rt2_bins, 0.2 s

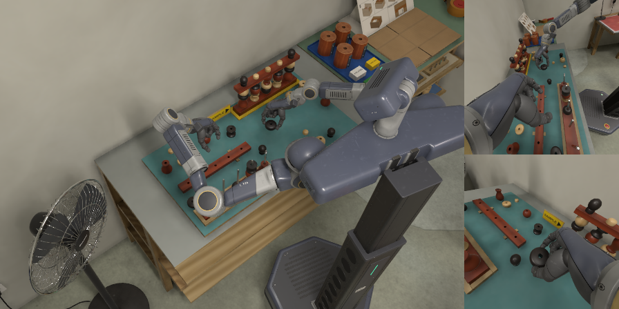R 527 69 138, -25 32 -91, 79 61 0, 29, tips 15 16 124, 15 76 125, 6 44 64, -10 41 57, -21 40 52. L 402 381 331, -33 -24 -91, -57 82 -1, 32, tips 15 -14 125, 15 -79 126, 6 -44 74, -10 -40 66, -22 -39 60. Base. Camera -514 718 1650, 52 -24 -82, -40 -92 1

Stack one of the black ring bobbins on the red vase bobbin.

0 101 146 149 126 129 149 220 128 128 128 128 128 128 128 129 127 128 129 128 128 129 127 128 128 128 128 128 128 171 128 128 128 128 128 128 128 128 128 128 128 128 128 128 128 128 128 128
